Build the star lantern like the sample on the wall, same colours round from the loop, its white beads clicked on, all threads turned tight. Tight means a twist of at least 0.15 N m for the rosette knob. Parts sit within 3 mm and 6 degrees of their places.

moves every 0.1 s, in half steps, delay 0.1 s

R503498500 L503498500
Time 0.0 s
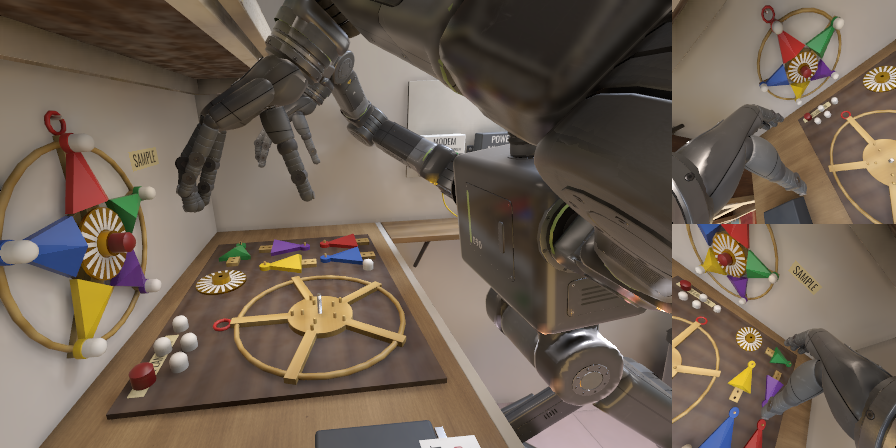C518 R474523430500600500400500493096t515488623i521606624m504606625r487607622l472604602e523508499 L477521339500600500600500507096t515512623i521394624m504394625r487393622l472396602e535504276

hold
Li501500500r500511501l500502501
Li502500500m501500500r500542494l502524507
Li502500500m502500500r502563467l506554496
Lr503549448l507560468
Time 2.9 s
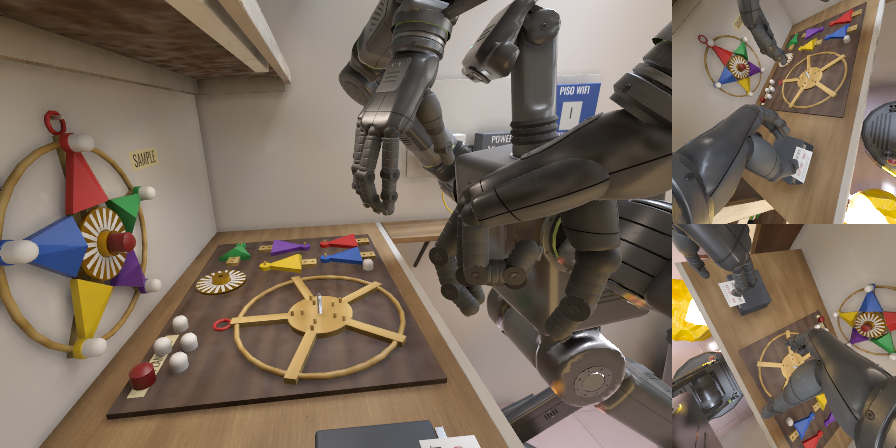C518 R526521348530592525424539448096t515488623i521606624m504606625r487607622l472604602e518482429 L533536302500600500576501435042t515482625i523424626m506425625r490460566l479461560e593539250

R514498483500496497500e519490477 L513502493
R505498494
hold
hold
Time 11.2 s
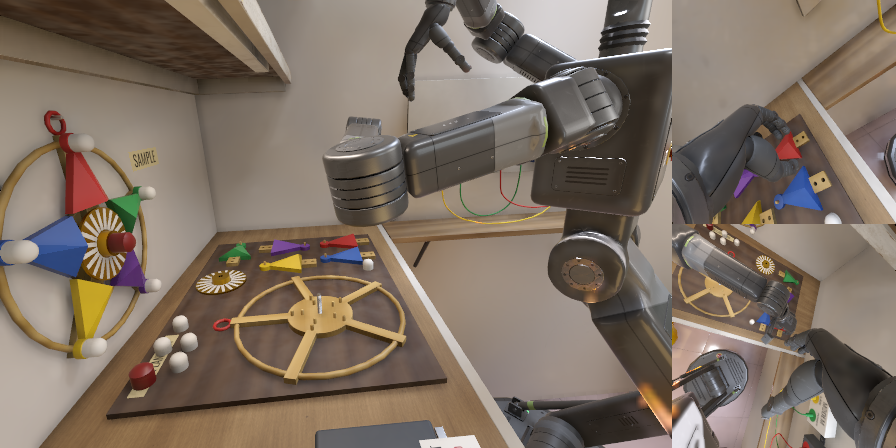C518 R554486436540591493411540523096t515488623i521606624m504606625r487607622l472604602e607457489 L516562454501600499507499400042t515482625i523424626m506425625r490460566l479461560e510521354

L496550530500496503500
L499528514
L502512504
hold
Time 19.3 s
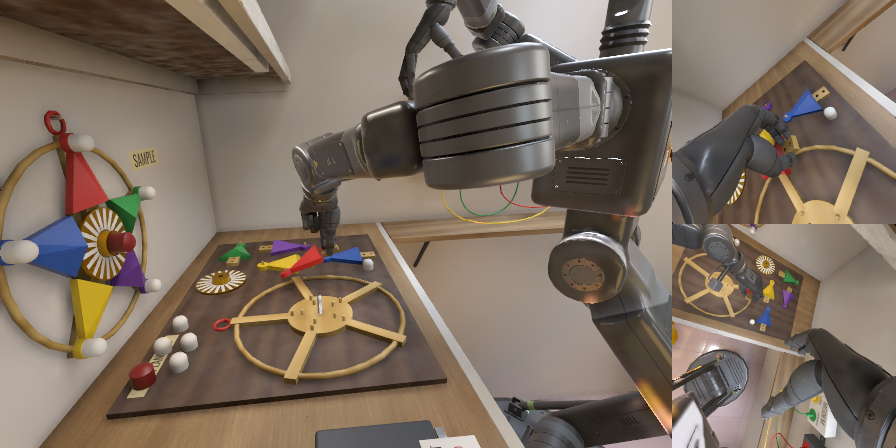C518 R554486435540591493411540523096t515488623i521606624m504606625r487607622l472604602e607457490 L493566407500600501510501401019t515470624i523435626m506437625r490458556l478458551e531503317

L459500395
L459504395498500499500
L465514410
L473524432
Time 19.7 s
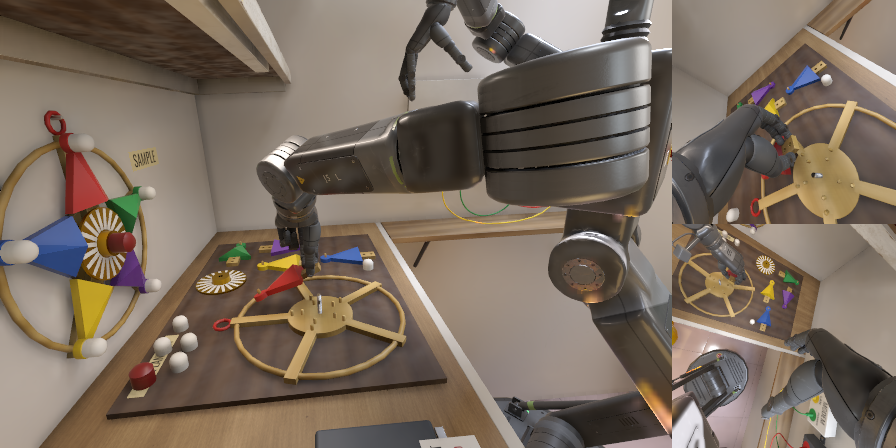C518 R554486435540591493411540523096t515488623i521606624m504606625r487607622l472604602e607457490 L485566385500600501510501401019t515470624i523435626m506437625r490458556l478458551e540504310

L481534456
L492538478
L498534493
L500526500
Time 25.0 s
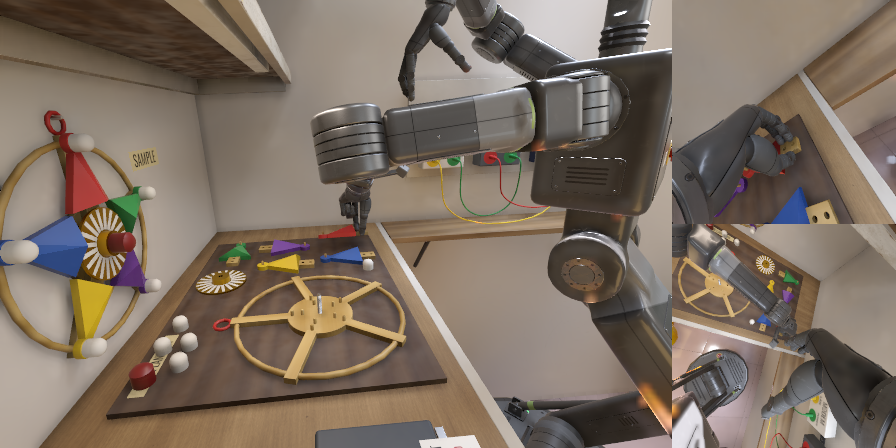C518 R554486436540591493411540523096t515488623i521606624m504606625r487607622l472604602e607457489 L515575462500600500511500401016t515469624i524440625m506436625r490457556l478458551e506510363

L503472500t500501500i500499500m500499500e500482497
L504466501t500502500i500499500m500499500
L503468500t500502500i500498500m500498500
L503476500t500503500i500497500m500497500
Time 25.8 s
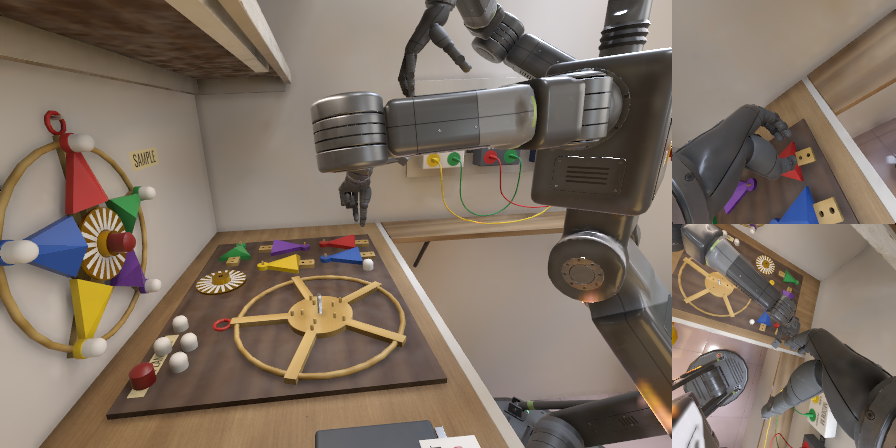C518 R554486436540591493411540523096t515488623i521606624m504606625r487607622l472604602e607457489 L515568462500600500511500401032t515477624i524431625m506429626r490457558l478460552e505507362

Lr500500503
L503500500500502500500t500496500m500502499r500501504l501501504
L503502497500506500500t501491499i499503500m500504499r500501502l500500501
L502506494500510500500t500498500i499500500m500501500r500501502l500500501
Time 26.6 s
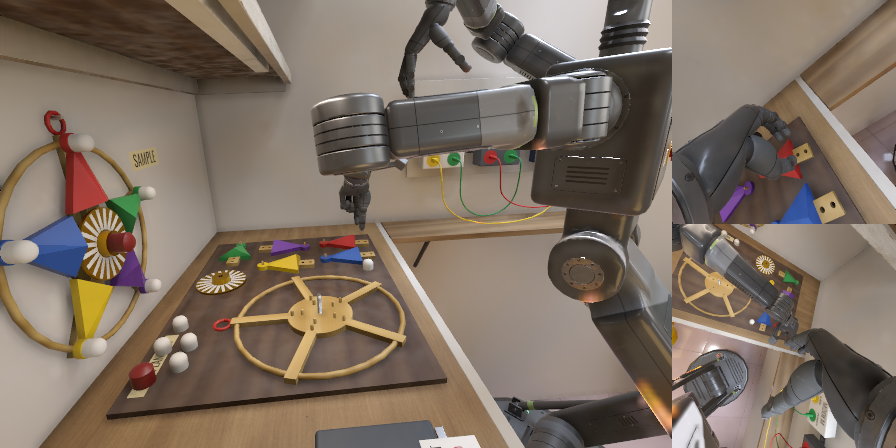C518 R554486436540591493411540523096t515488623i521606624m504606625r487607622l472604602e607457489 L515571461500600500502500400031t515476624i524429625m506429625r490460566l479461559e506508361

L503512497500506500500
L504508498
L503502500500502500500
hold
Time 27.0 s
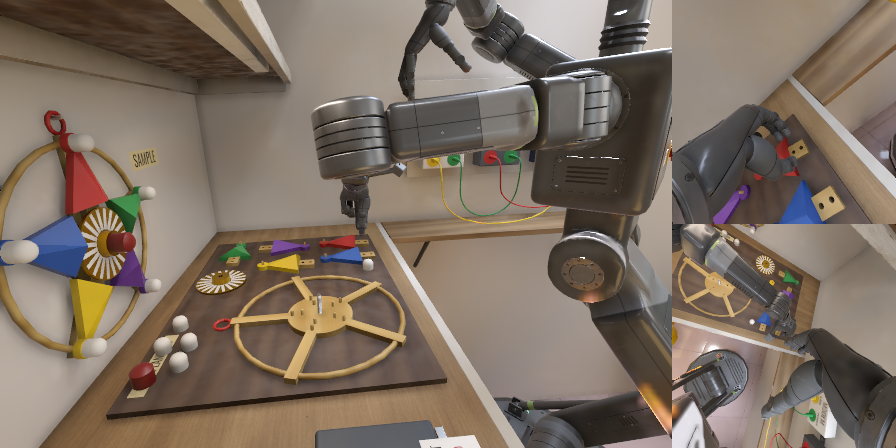C518 R554486436540591493411540522096t515488623i521606624m504606625r487607622l472604602e607457489 L515574460500600500496500400032t515477624i524429625m506429625r490460566l479461559e506509360

hold
hold
L503504500
L503512500
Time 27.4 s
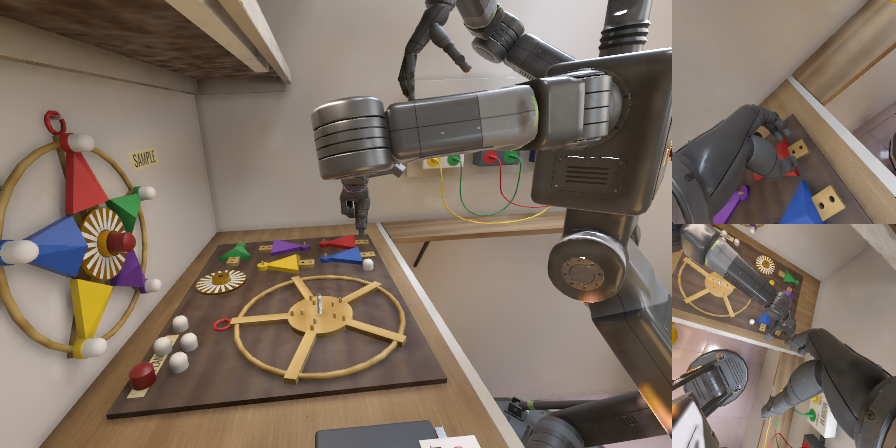C518 R554486436540591493411540523096t515488623i521606624m504606625r487607622l472604602e607457489 L515574460500600500495500400032t515477624i524429625m506429625r490460566l479461559e506509360

L503522500
L502528501
L503530500
L503526500
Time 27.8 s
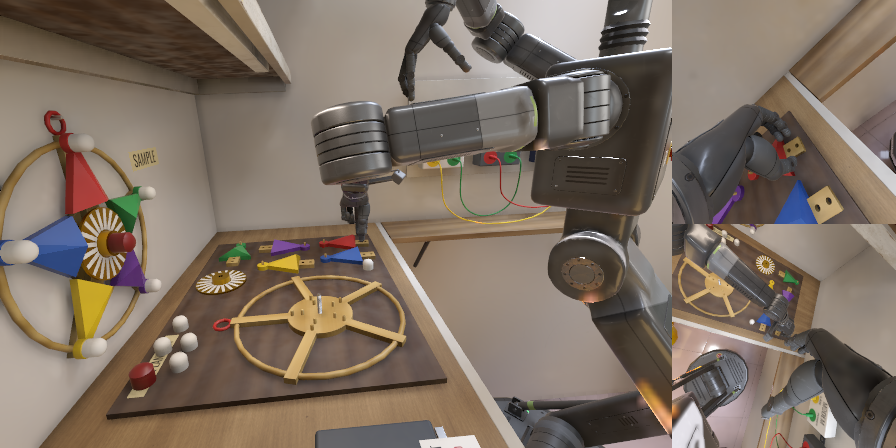C518 R554486436540591493411540523096t515488623i521606624m504606625r487607622l472604602e607457489 L515579460500600500495500400032t515477624i524430625m506429625r490460566l479461559e506510361

L503518500
L503510500
hold
L503500500
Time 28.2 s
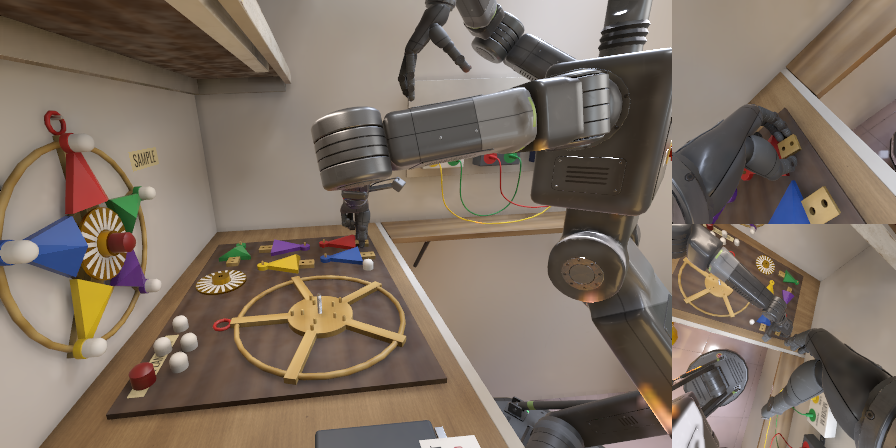C518 R554486436540591493411540523096t515488623i521606624m504606625r487607622l472604602e607457489 L515582460500600500495500400032t515477624i524430625m506429625r490460566l479461559e506512361

hold
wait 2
Lt500495500i500504500m500504500
hold
Li500504500m500504500
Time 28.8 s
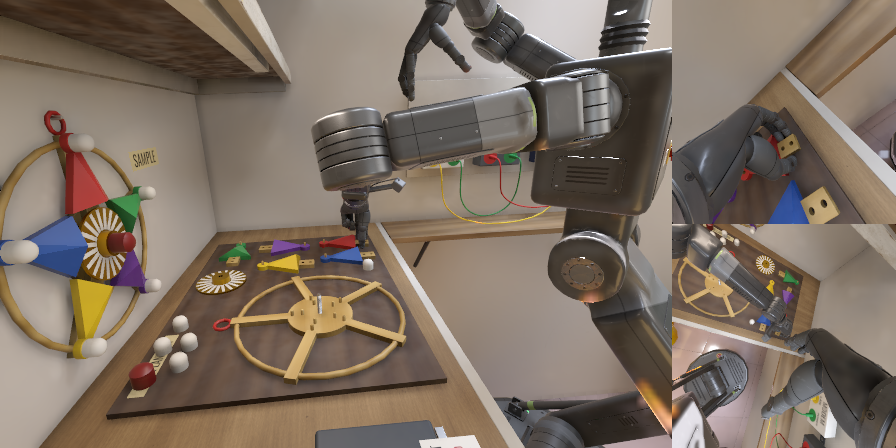C518 R554486436540591493411540522096t515488623i521606624m504606625r487607622l472604602e607457489 L515583460500600500495500400030t515476624i524430625m506430625r490460566l479461559e506512361

Lt500501500i500504500m500499500
Lt500495499i499502500m500502500
Lt501487497i499504499m500505498r500500497l500500498
Lt502482495i499506498m500508497l501500497
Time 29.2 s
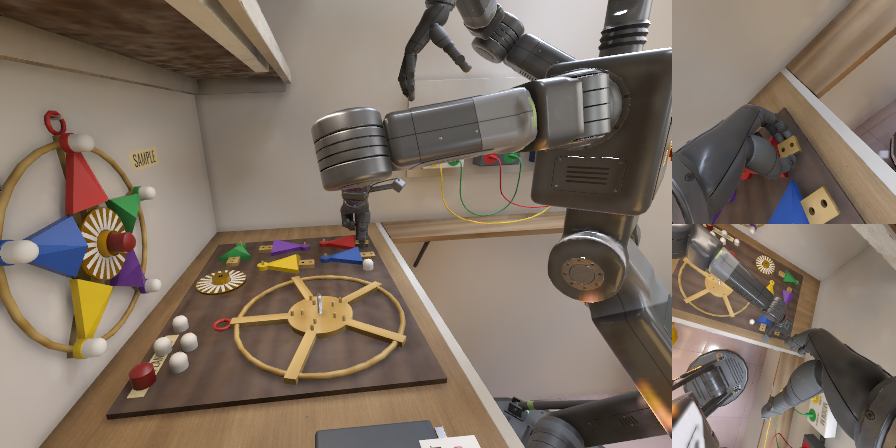C518 R554486436540591493411540522096t515488623i521606624m504606625r487607622l472604602e607457489 L515583460500600500495500400026t515474624i524434625m506432625r490460566l479461559e506512361

Li499507498r500500497
Li499508498m499508498r500500497l501499497
Lr500500497
Li499508498r500500497l500500498
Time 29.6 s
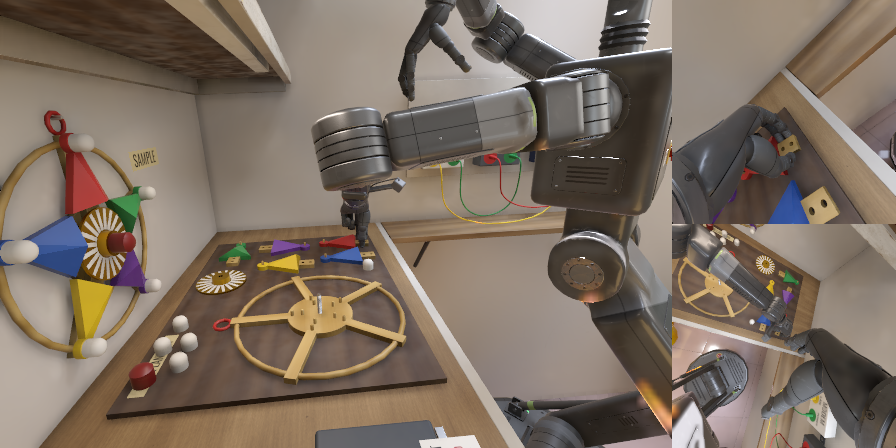C518 R554486436540591493411540522096t515488623i521606624m504606625r487607622l472604602e607457489 L515583460500600500495500400022t515470624i523434625m506434625r490460562l479461556e506512361

Lm500508497r500500497l500500498
hold
L502496501t501485496m500507497r500499498l500499498
L502490501
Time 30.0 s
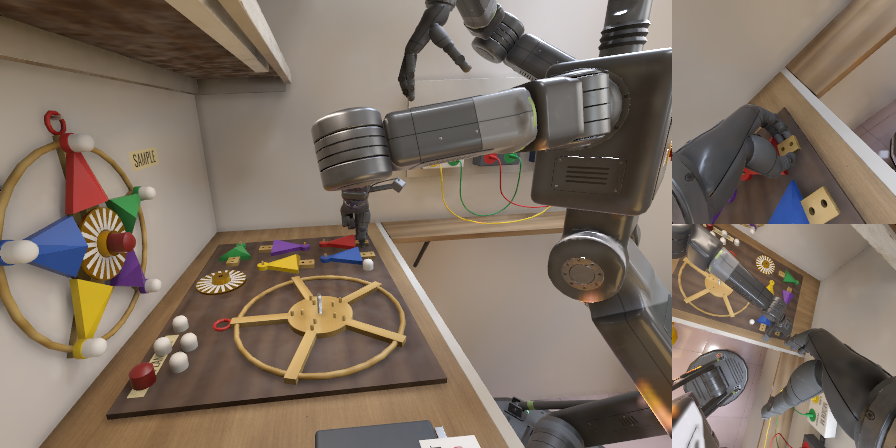C518 R554486436540591493411540523096t515488623i521606624m504606625r487607622l472604602e607457489 L515583460500600500495500400021t515470624i523434625m506434625r491460558l479460553e506512361

L503482500
L501468496r499499499l500499499
L499456492
L493446477
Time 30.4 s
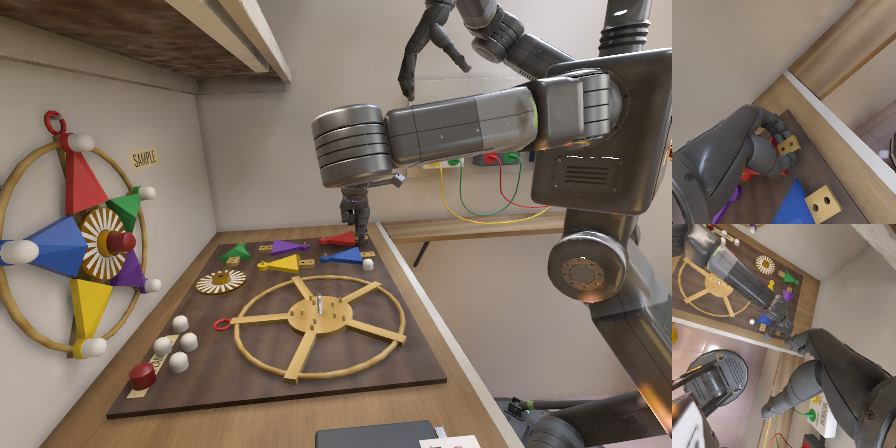C518 R554486436540591493411540522096t515488623i521606624m504606625r487607622l472604602e607457489 L514579459500600500496500400021t515470624i523434625m506434625r490459557l478459552e506511361

L487442459500498500500r500499499
L476448434500496500500
L469458415500496500500
L463472403500496500500
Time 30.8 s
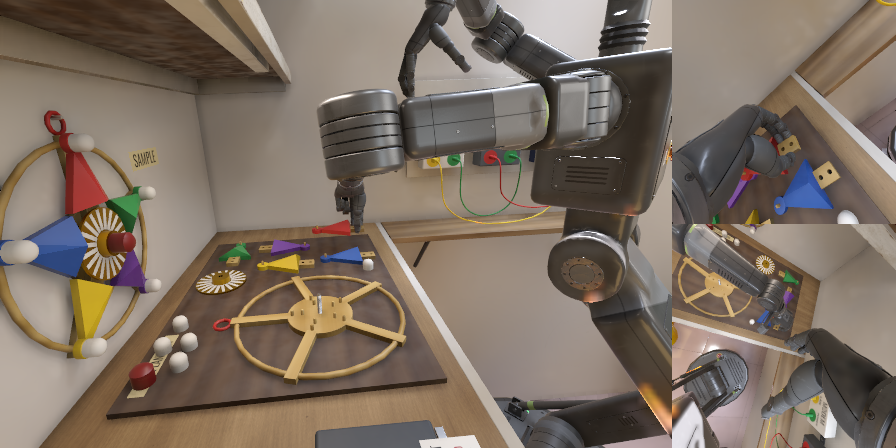C518 R554486436540591493411540522096t515488623i521606624m504606625r487607622l472604602e607457489 L511568449500600500497500400021t515470624i523434625m506434625r490458556l478458551e508507351

L461484396498494499500
L461494396498494499500
L461496393497494500500
L458498393499496502500
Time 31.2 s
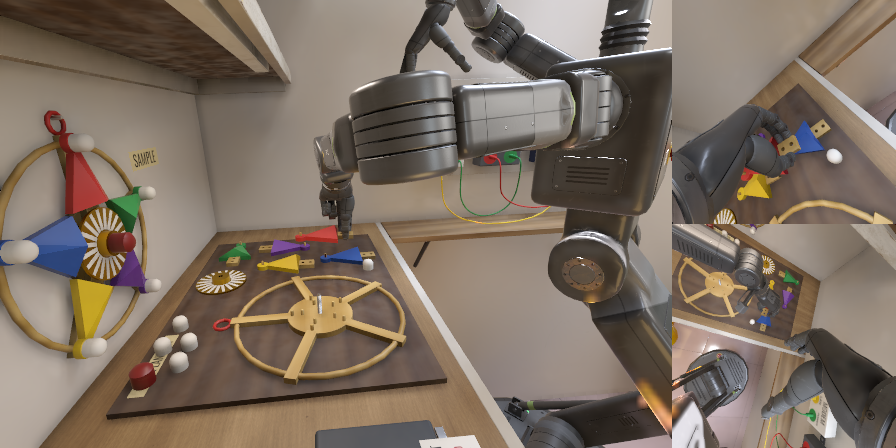C518 R554486435540591493411540523096t515488623i521606624m504606625r487607622l472604602e607457489 L502566428500600500501500400021t515470624i523434625m506434625r490458556l478458551e517505333

L458498393500496500500
L458498393500494500500e556496440
L459498392500494500500t500486496r500499499e556500447
L458498393500494500500e551504454
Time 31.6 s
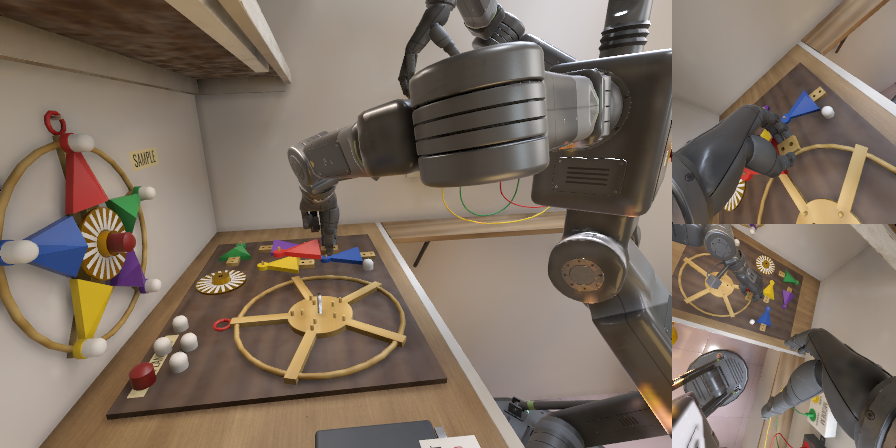C518 R554486435540591493411540523096t515488623i521606624m504606625r487607622l472604602e607457490 L493566407500600500505500400021t515470624i523434625m506434625r490458556l478458551e529503319

L458496393
L460500398497496500500
L462508404497496500500
L469518424497496500500
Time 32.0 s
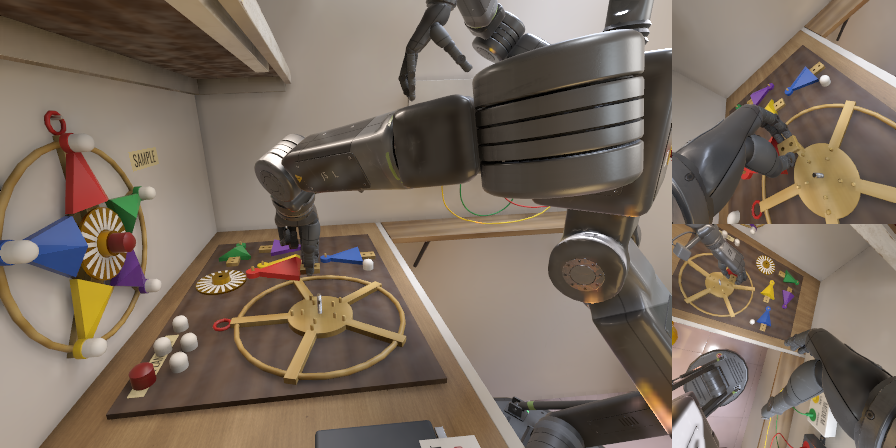C518 R554486435540591493411540523096t515488623i521606624m504606625r487607622l472604602e607457490 L485566385500600500508500400021t515470624i523435625m506434625r490457556l478458551e539503311

L477528443500496500500
L487536469
L493536487
L500530497497500500500
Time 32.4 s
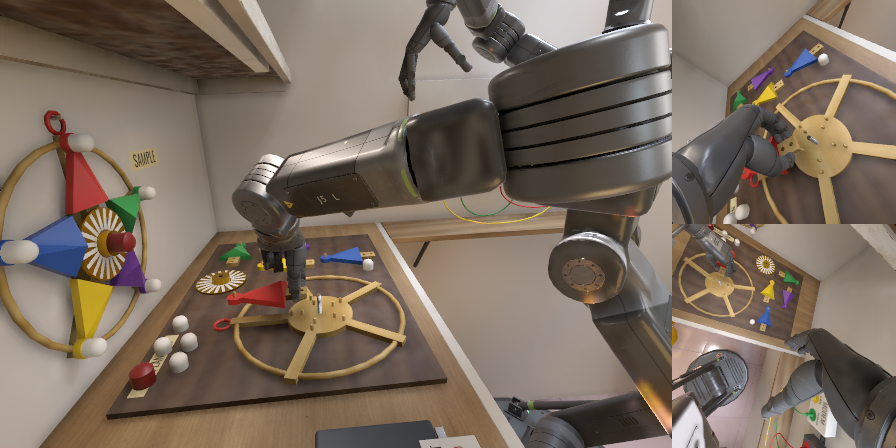C518 R554486435540591493411540523096t515488623i521606624m504606625r487607622l472604602e607457490 L480572375500600501510501401021t515470624i523435625m506434625r490457556l478458551e541503309

L502520501
L500508503
hold
hold
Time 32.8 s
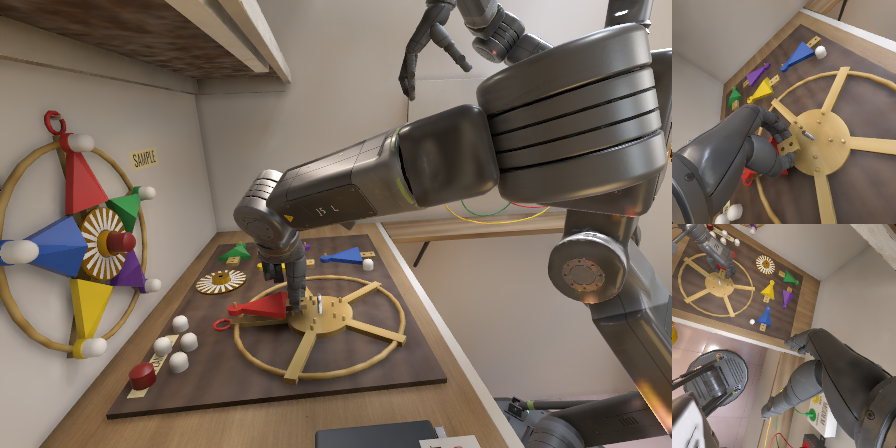C518 R554486435540591493411540523096t515488623i521606624m504606625r487607622l472604602e607457490 L480576374500600499510499401021t514470624i523435625m506434625r490457556l478458551e540503310

hold
hold
hold
L502498504
hold
hold
L500498503
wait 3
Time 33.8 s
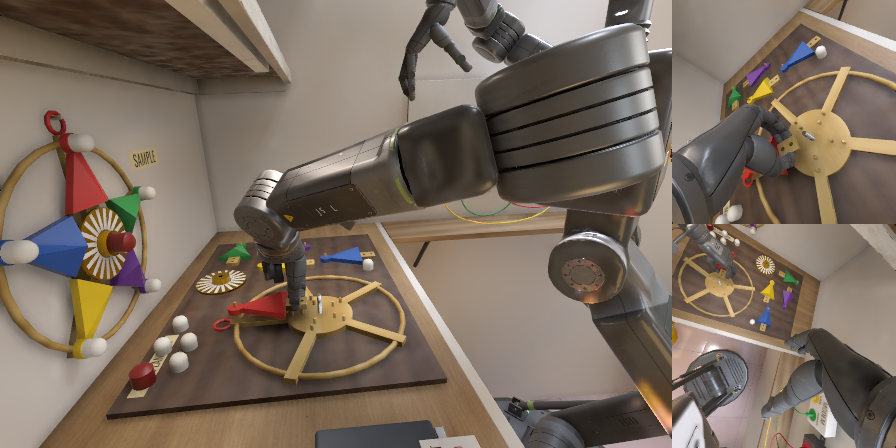C518 R554486435540591493411540523096t515488623i521606624m504606625r487607622l472604602e607457490 L480576375500600499510499401021t514470624i523435625m506434625r490457556l478458551e540503310

L502500501502498501500
L502504501
L502508501
L502510501
L500510503
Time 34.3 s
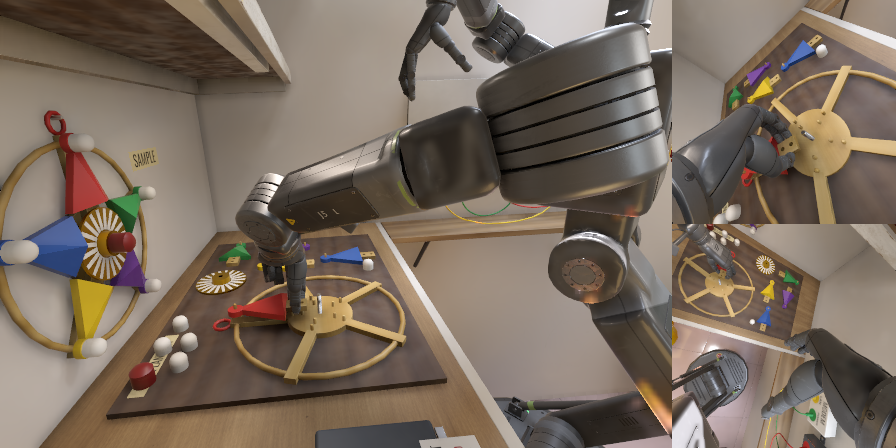C518 R554486435540591493411540523096t515488623i521606624m504606625r487607622l472604602e607457490 L480577375500600500511500401021t514470624i523435625m506434625r490457556l478458551e540503310

L500508503
L500508503
L502508501
L502506501
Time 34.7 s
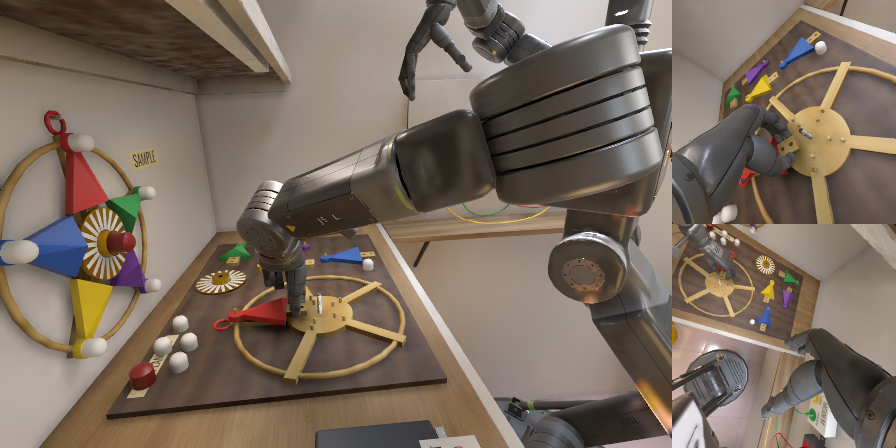C518 R554486435540591493411540523096t515488623i521606624m504606625r487607622l472604602e607457490 L480579375500600500511500401021t515470624i523435625m506434625r490457556l478458551e539503310

L502504501
hold
hold
hold
L500500503500498500500
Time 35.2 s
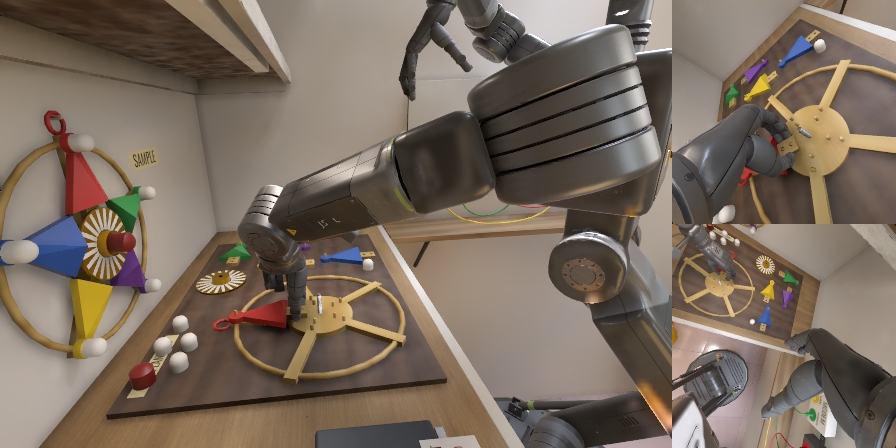C518 R554486435540591493411540523096t515488623i521606624m504606625r487607622l472604602e607457490 L480580375500600500511500401021t514470624i523435625m506434625r490457556l478458551e539503310

hold
L502500501500498500500
hold
hold
Lt501493498i500504499m500504499
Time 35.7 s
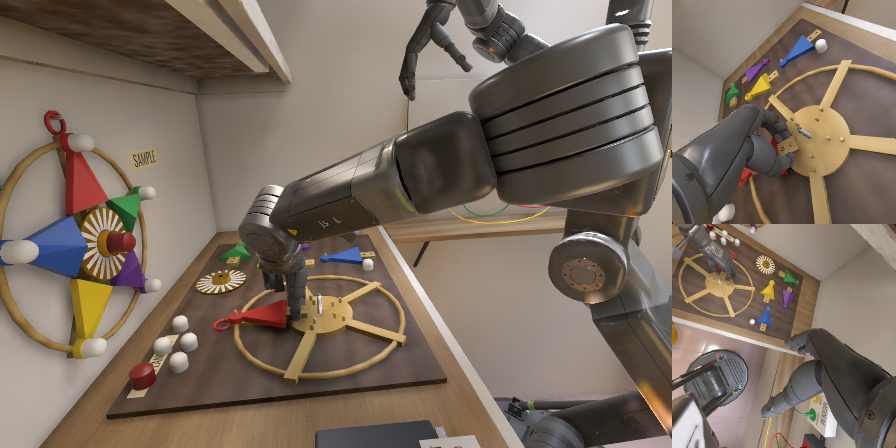C518 R554486435540591493411540523096t515488623i521606624m504606625r487607622l472604602e607457490 L480580375500600501512501401022t514471624i524434625m506434625r490457556l478458551e539503310

Lt501500500i500500501m500501500
Lt500501500i500499500m500499500
Lt500501500i500498500m500498500
L502502501t500501500i500497500m500498500
Lt500502500i500497500m500497500
Lt500503500
Li500497500m500499500
L502496501t500503500m500501500
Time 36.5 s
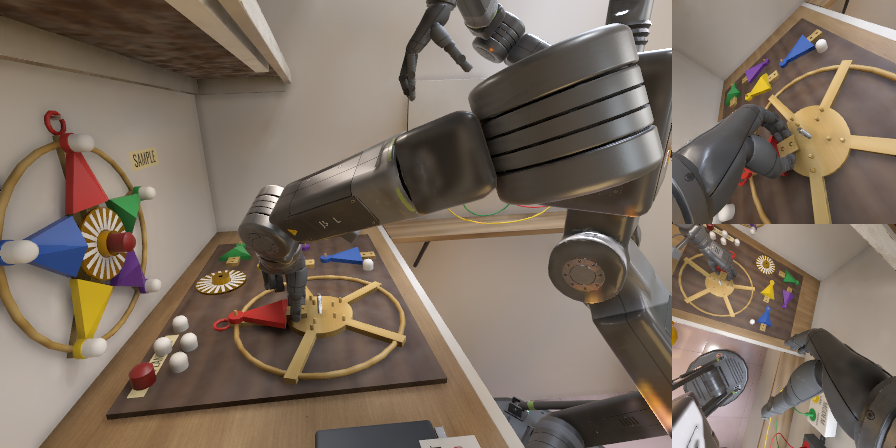C518 R554486435540591493411540523096t515488623i521606624m504606625r487607622l472604602e607457490 L480580375500600501512501401027t514473624i523432625m506430625r490457556l478458551e539503310

L502488501
L502474504t500502500r500501501l500500501
L501462508i500501500m500499500r500502504l500500503
L501454521t500501501l500501503e501504498
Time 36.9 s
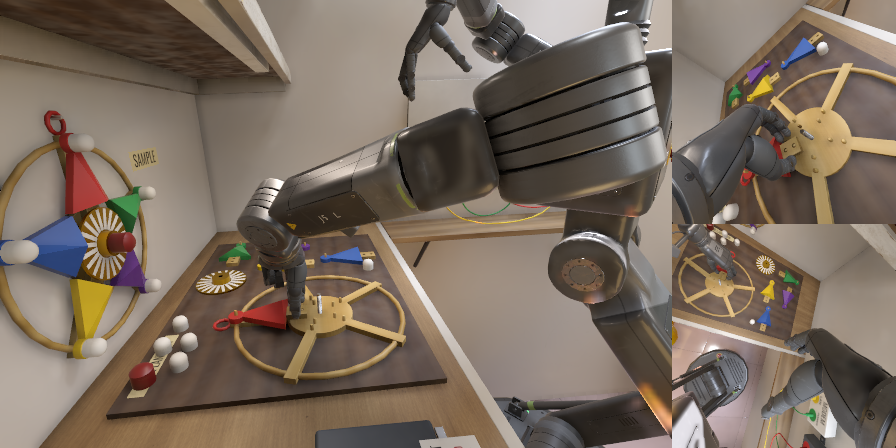C518 R554486435540591493411540523096t515488623i521606624m504606625r487607622l472604602e607457490 L480577375500600501512501401030t514476624i524429625m506431625r490458556l478458552e540503310

L500450541t501501501r500501506l501502505
L498454568500502500500r500501505l500501503
L498464594498504499500i500499500r500500504l500500503
L499476615498506499500r500500502l500500502
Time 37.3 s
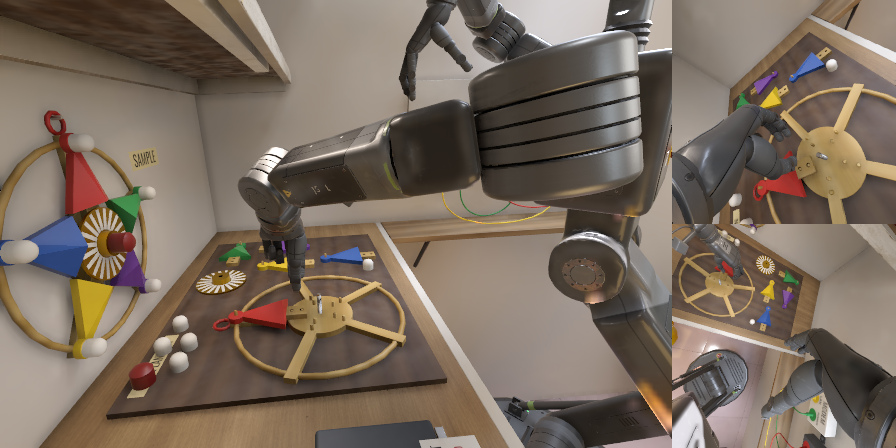C518 R554486435540591493411540523096t515488623i521606624m504606625r487607622l472604602e607457490 L480569384500600501512501401032t515477625i523430625m506430625r490460563l478460557e538503311

L498486630r500500502
L498494632500504500500
L499498631500504500500l501500501
L501504619500504500500
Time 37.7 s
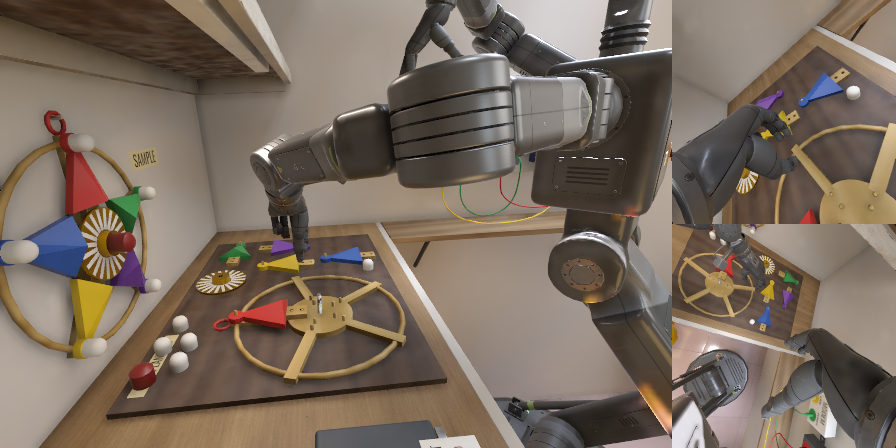C518 R554486435540591493411540523096t515488623i521606624m504606625r487607622l472604602e607457490 L479566410501600500508500400032t515477625i524429625m506430625r490459565l478460558e525504323

L500512601502504501500l500501501
L500520572l500501501
L502526545500502500500
L502526523
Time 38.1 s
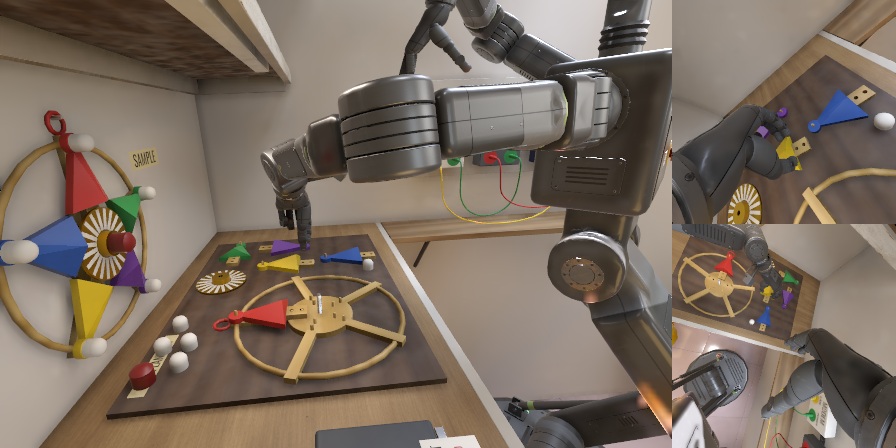C518 R554486436540591493411540522096t515488623i521606624m504606625r487607622l472604602e607457490 L479570428501600500506500400032t515477625i524429625m506430625r490459566l479461560e515505337

L504520508
L503512500
hold
hold
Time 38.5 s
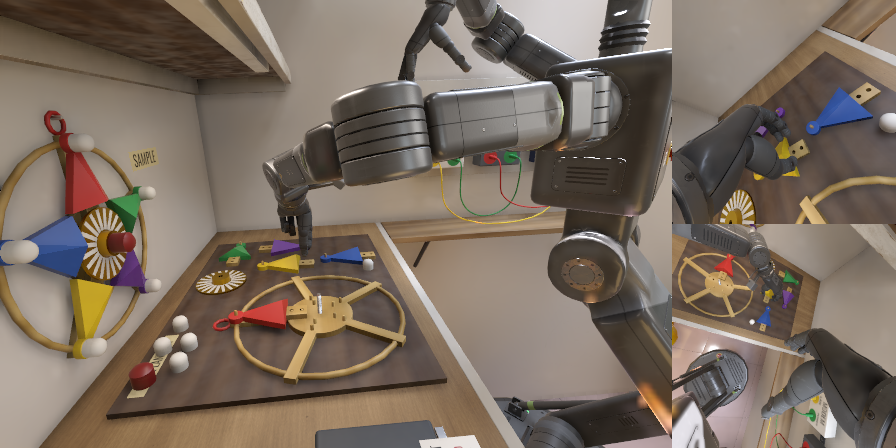C518 R554486435540591493411540523096t515488623i521606624m504606625r487607622l472604602e607457489 L479574430501600499505499400032t515477625i524429625m506430625r490459566l479461560e513506340

hold
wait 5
L503504500502500501500
L504510498
L506522499502502501500
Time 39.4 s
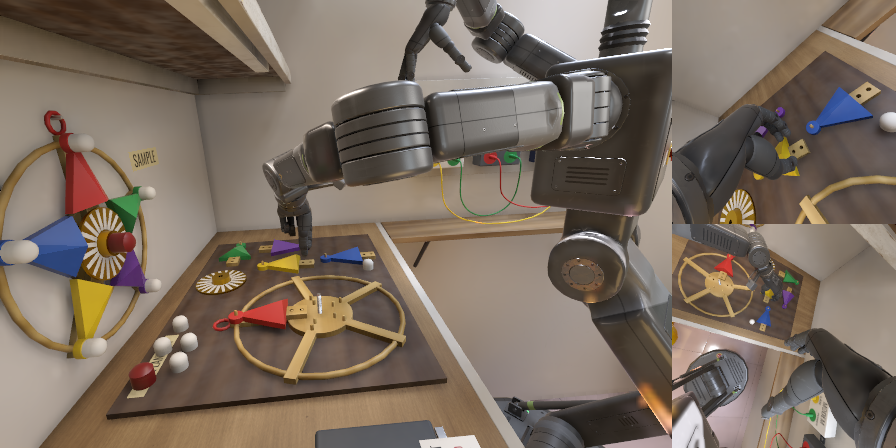C518 R554486436540591493411540523096t515488623i521606624m504606625r487607622l472604602e607457490 L479574430500600500506500400032t515477625i524429625m506430625r490459566l479461560e513507340

L506528499
L503530500e495502509
L502526501
L502518501
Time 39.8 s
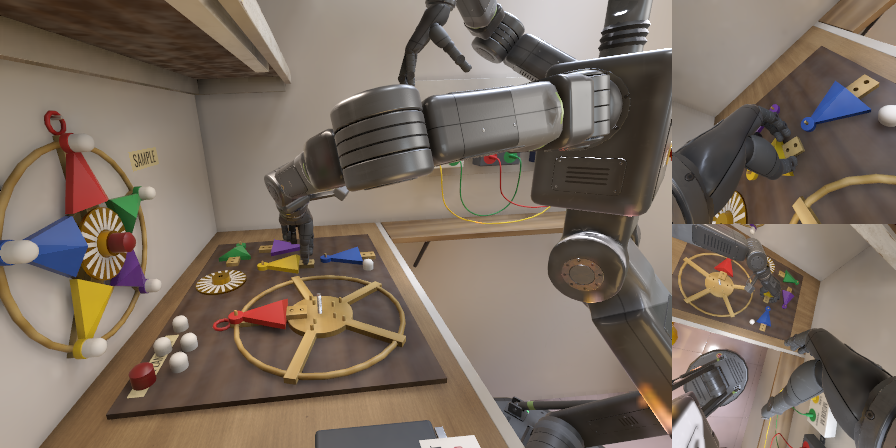C518 R554486436540591493411540523096t515488623i521606624m504606625r487607622l472604602e607457490 L479580429500600500505500400032t515477625i524429625m506430625r490459566l479461560e513507340

L503510500
L503502500
hold
hold
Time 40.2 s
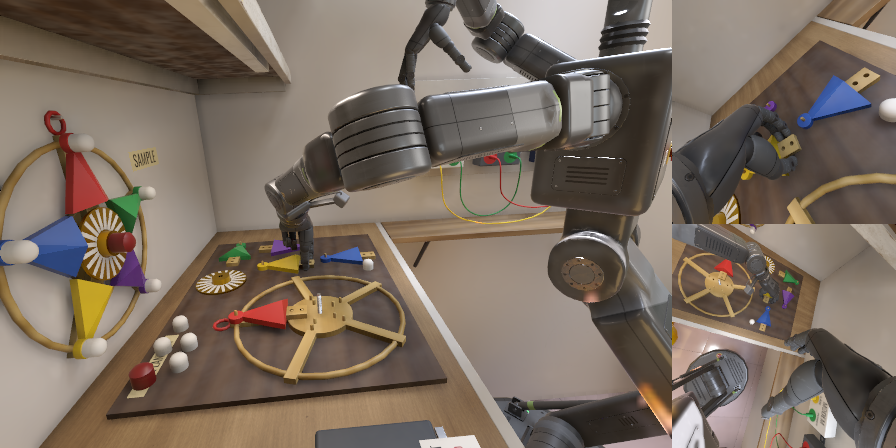C518 R554486436540591493411540523096t515488623i521606624m504606625r487607622l472604602e607457490 L479583429500600501505501400032t515477625i524429625m506430625r490459566l479461560e513508341

Lt500494500i500504500m500505500
hold
Lt500495500i500505500m500505500
Lt500500499i500505500m500499500
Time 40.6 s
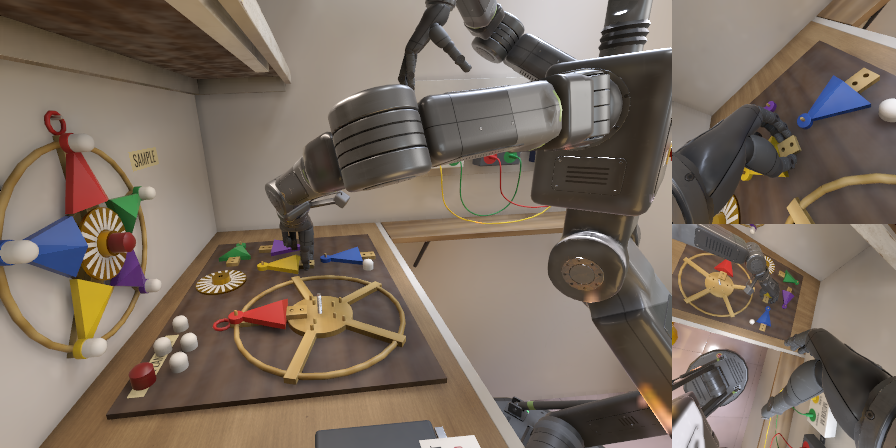C518 R554486436540591493411540523096t515488623i521606624m504606625r487607622l472604602e607457490 L479583429500600501505501400026t515474625i524433625m506433626r490459566l479461560e513508341

L502498501t500497499i500501500m500501499
Lt500490497i500502499m500504498r500500499l500500499
Lt501483496i499505498m500507498r500500497l501500497
Lt502481495i499508498m500509497
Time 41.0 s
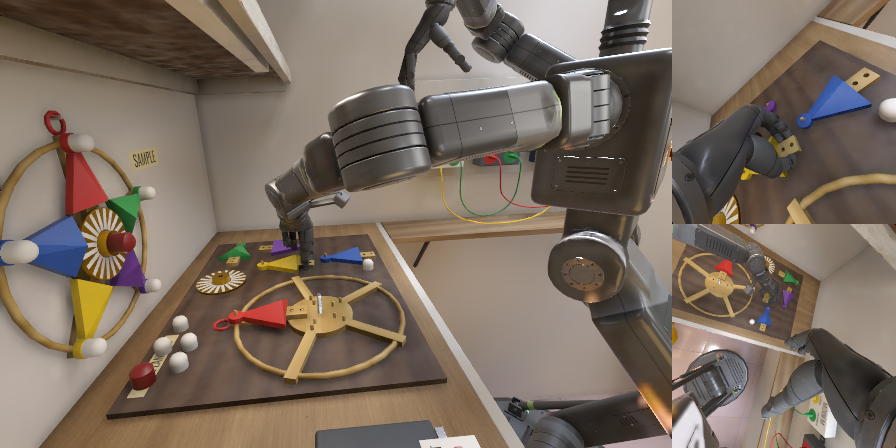C518 R554486436540591493411540523096t515488623i521606624m504606625r487607622l472604602e607457490 L479583429500600501505501400024t515472624i524434625m506433625r490460565l479461559e513508341

L503494500t502483495r500500497l501499497
L503486500i499508498r500500497l501500497
L500474500l500500498
L501462498499498502500t501485496r500500497l500500498
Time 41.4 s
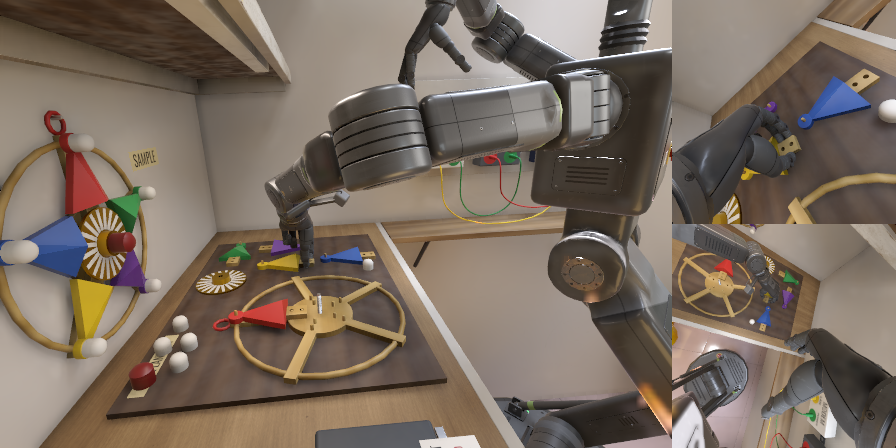C518 R554486436540591493411540523096t515488623i521606624m504606625r487607622l472604602e607457490 L479581429500600501505501400021t516470624i524434625m507434625r490460561l479461555e513508341

L504454495499492502500
L508452491500486500500r500499497l500499498
L508458484500478500500
L512466476500470500500
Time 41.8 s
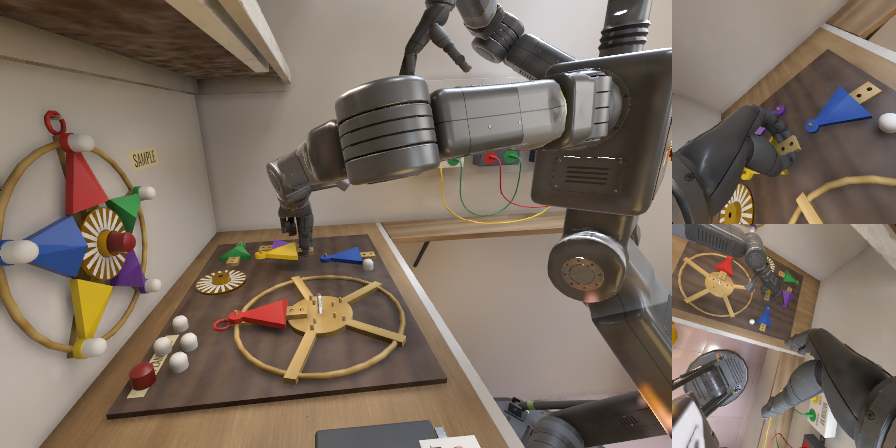C518 R554486436540591493411540522096t515488623i521606624m504606625r487607622l472604602e607457490 L480573428500600500511500401021t516470624i524434625m507434625r491459558l479460553e514506338

L513472472500464500500r499499499l500499499
L512476469500460500500
L514480467500458500500
L514482467500458500500r500499499l500499499
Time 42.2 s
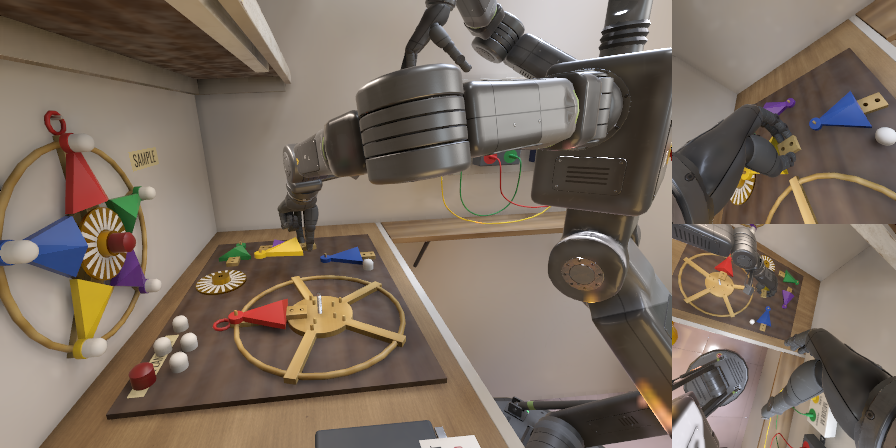C518 R554486435540591493411540523096t515488623i521606624m504606625r487607622l472604602e607457490 L482568422499600500536500407021t516470624i524434625m507434625r490458557l478459552e519504330

L512484469500458500500
L512488469500460500500
L512492469500458500500
L514496470500458500500
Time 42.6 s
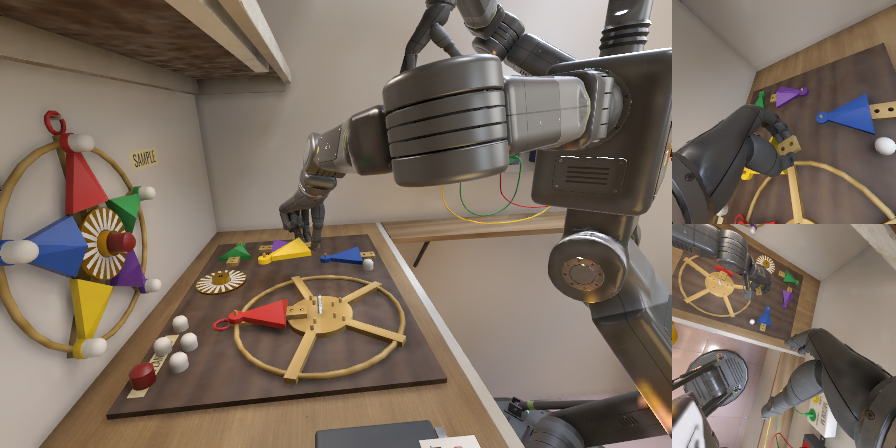C518 R554486435540591493411540523096t515488623i521606624m504606625r487607622l472604602e607457490 L484566415499600500560501420021t516470624i524434625m507434625r490457556l478458551e524504324

L514498470500458500500
L514498467500460500500
L512498469500460500500
L512498469498458499500e512504489
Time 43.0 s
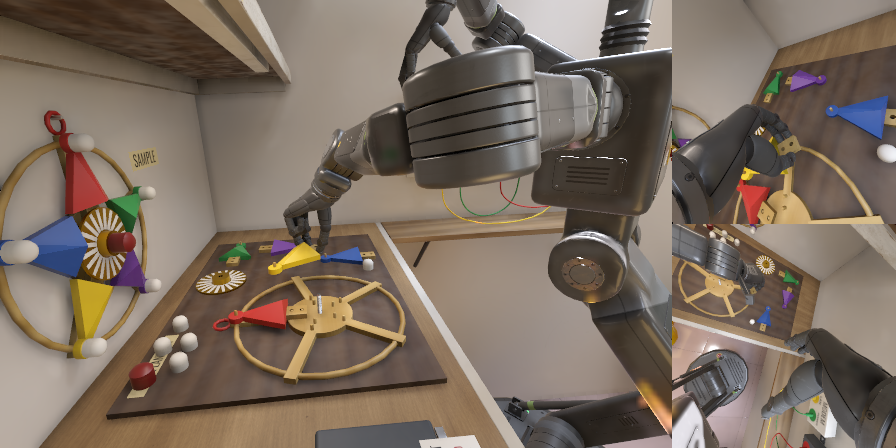C518 R554486435540591493411540523096t515488623i521606624m504606625r487607622l472604602e607457490 L486565408499600500581501441021t516470624i524434625m507434625r490457556l478458551e528503320

L512498469498458499500e509506489
L512498469500460500500e508504491
L512498469500460500500e506500492
L512498469500460500500e502500494
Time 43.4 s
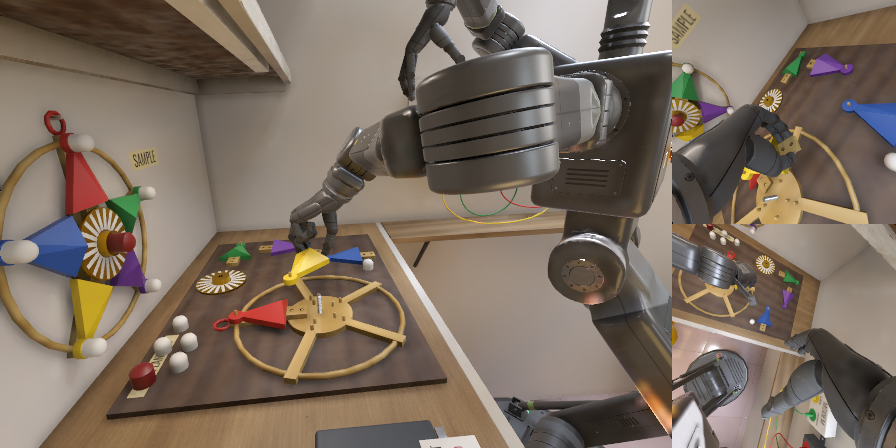C518 R554486435540591493411540523096t515488623i521606624m504606625r487607622l472604602e607458489 L488565402499600500594501466021t516470624i524434625m507434625r490457556l478458551e530504317

L512498469500458500500e500500497
L511498470500458500500e499500502
L511500470498458499500e497500503
L513498472498460499500e497502503
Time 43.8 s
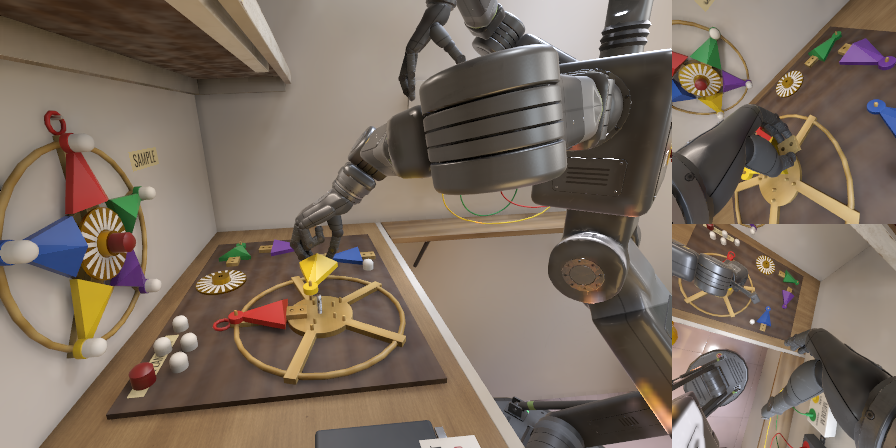C518 R554486435540591493411540523096t515488623i521606624m504606625r487607622l472604602e607457489 L490565395499600500600501495021t516470624i524434625m507434625r490457556l478458551e531504317

L514498470500460500500e499500502
L512498469500460500500e499500502
L512498469498460499500e497500503
L512498469498460499500e496502505
